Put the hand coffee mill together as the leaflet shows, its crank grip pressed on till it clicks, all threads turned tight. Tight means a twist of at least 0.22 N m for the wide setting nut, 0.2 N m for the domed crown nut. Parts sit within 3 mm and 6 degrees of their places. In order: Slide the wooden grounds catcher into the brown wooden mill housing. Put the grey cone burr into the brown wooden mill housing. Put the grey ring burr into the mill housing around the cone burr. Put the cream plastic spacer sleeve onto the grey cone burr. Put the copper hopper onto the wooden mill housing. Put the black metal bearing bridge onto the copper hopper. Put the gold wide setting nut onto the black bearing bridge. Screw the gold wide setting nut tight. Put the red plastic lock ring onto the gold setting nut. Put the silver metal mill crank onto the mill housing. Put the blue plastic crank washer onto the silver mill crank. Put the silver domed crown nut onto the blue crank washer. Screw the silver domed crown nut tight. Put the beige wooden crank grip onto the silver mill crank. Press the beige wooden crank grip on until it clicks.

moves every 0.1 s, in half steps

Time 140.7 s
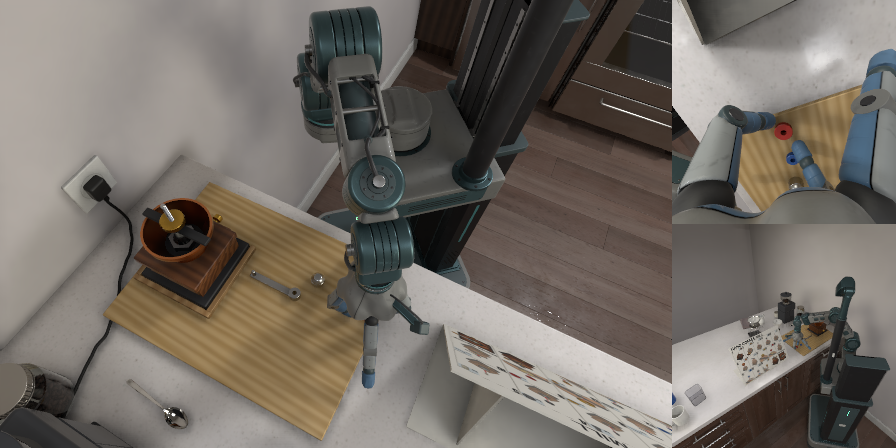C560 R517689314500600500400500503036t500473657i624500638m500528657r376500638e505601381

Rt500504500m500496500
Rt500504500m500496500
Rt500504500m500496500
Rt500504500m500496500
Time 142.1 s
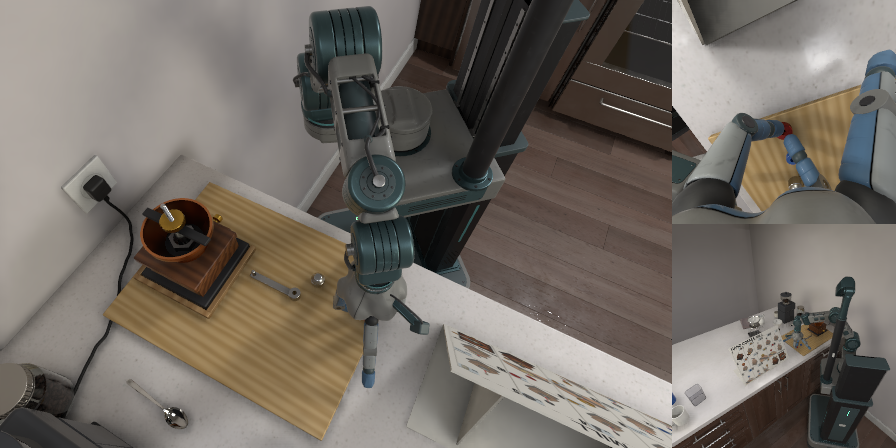C560 R517689314500600500400500503006t500487655i622500640m500513655r378500640e505601381

Rt500504499i495500504m500493498r505500504
Rt500505498i493500505m500492497r507500505
Rt500506498i494500505m500491496r507500505
Rt500506497i493500505m500490495r507500505
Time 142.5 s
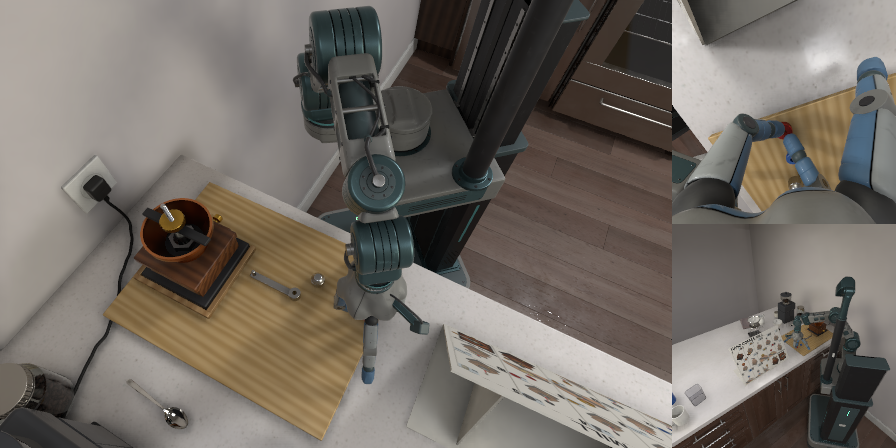C560 R517689314500600500400500503006t500488656i615500645m500512656r385500645e504601381

Rt500507497i493500505m500488494r506500504
Rt500508496i495500503m500487493r506500504
Ri495500503m500486492r507500504
R499496502t500509495i494500503m500485491r507500504
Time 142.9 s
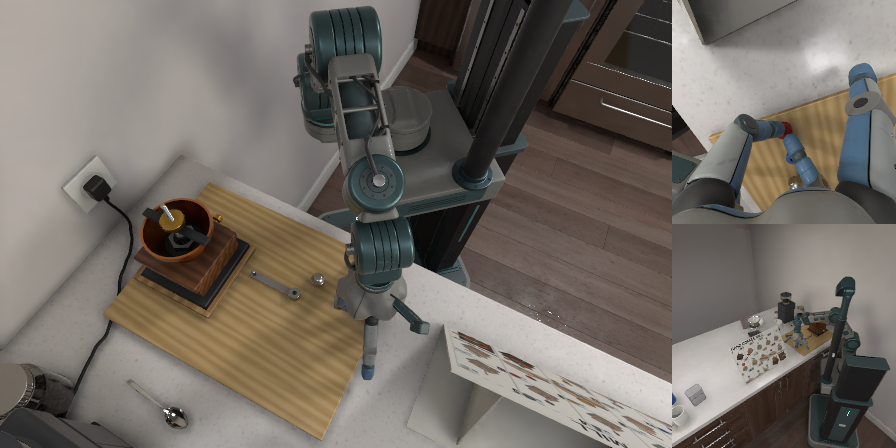C560 R517689314500600500400500503005t500488656i609500650m500512656r391500649e504601381

R495464502i493500504r506500504
R487430505i493500504r505500503
R462418512i493500503r506500503
R439428519
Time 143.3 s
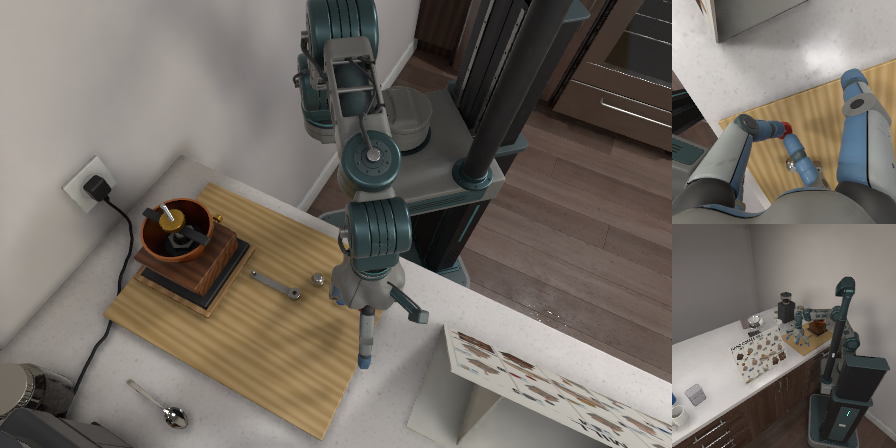C560 R513678315500600500400500503005t500488656i600500654m500512656r399500654e503598386

R422438525
R414444526
R414448528
R414448528
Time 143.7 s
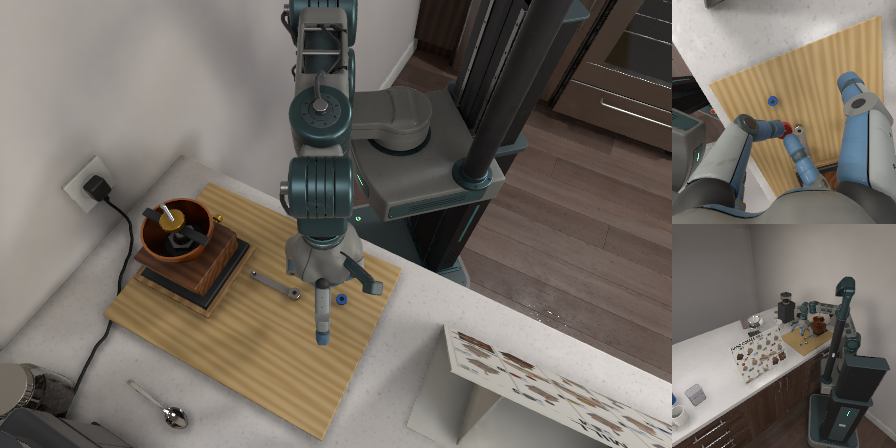C560 R496665321500600500400500503005t500488656i597500655m500512656r402500655e496594393

R414448528
R414448526
R414448526
R414448526
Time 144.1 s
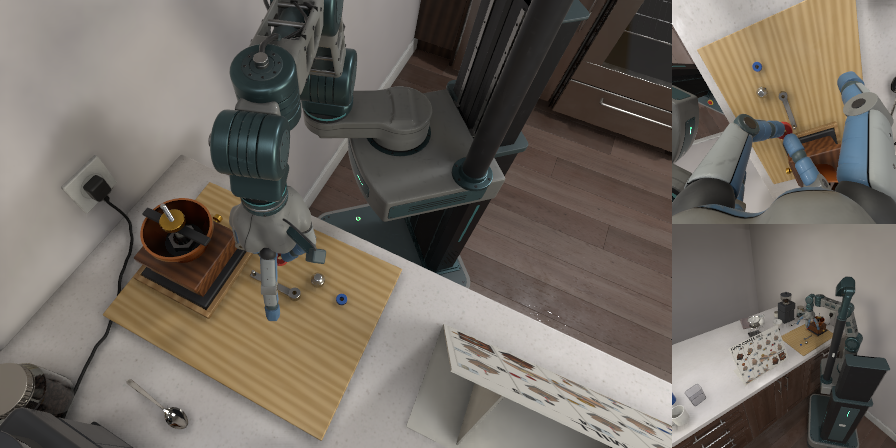C560 R477654327500600500400500503005t500488656i597500655m500512656r402500655e491593398

R414448528e480494506
R414448528e489486500
R416448527e488486493
R417452525e480498487
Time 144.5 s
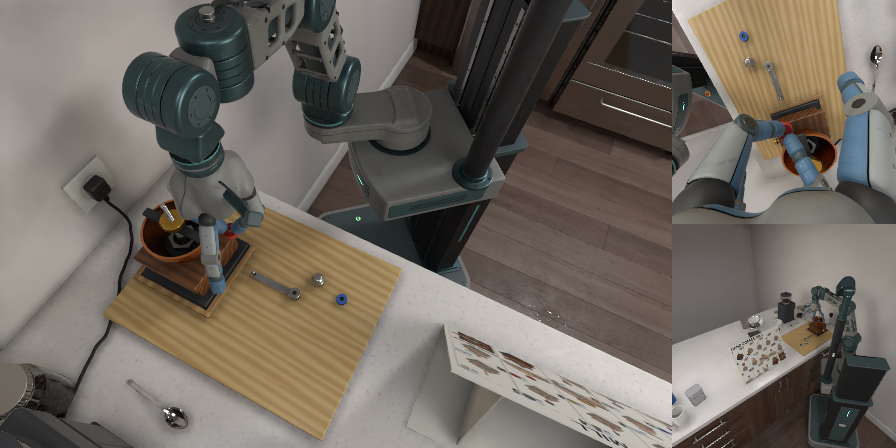C560 R459642332500600500400500503005t500488656i597500655m500512656r402500655e488591397

R414456528
R411464529
R414484526
R422500523
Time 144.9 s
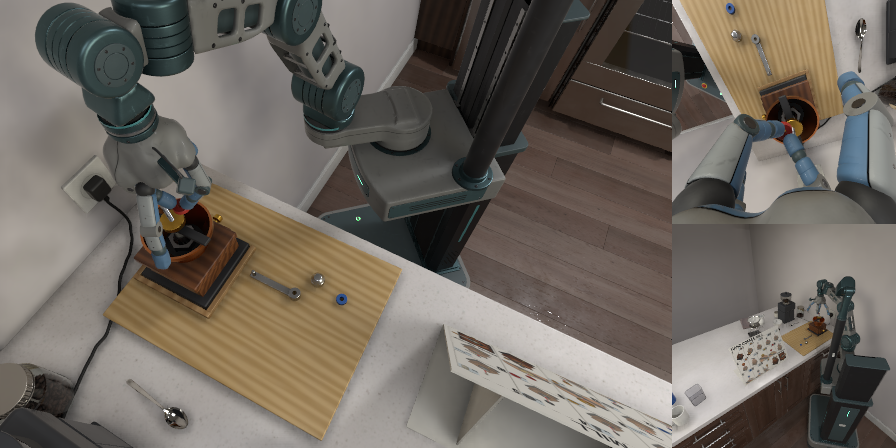C560 R441635338500600500400500503005t500488656i597500655m500512656r402500655e480593394

R450506515
hold
R500500500
hold
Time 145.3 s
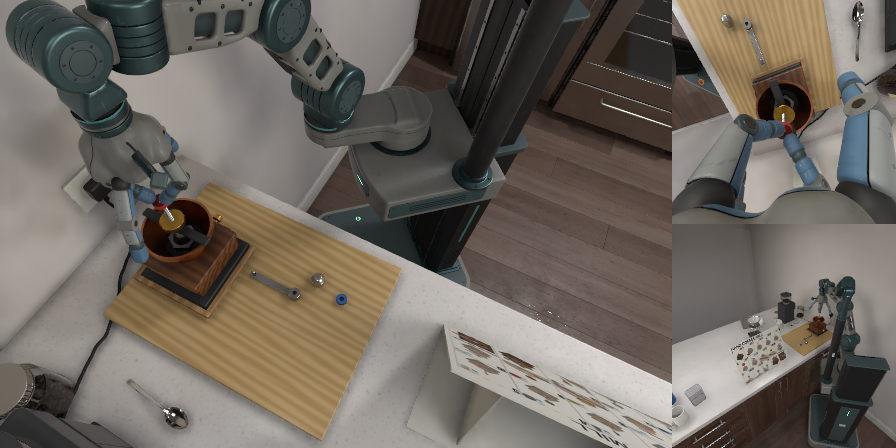C560 R435636340500600500400500503005t500488656i597500655m500512656r402500655e477595393

hold
hold
R501502498
R501506498
